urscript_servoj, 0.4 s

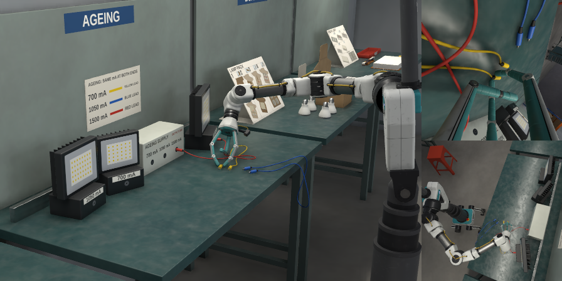R joints 84 51 -82 83 121 -65 -66, 675 -176 7, 3 68 -73, 3 73 69, 42, tips 0 53 154, 13 7 199, -13 7 199. Torso joints 256. Base. Camera 248 2017 811, 20 -93 -30, -98 -21 1
servoj([1.4713, 0.8915, -1.4334, 1.4414, 2.1108, -1.1391, -1.1570])
rq_move(194)
set_thumb([0.000, 0.053, 0.154])
set_index([0.013, 0.007, 0.199])
set_middle([-0.013, 0.007, 0.199])
set_torso([0.256])
set_base([0.000, 0.000, 0.0000])

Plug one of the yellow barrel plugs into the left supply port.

servoj([1.4711, 0.8905, -1.4330, 1.4388, 2.1114, -1.1401, -1.1582])
rq_move(204)
set_thumb([0.000, 0.053, 0.155])
set_index([-0.011, -0.004, 0.192])
set_middle([0.012, -0.006, 0.191])
set_base([0.000, 0.000, 0.0001])
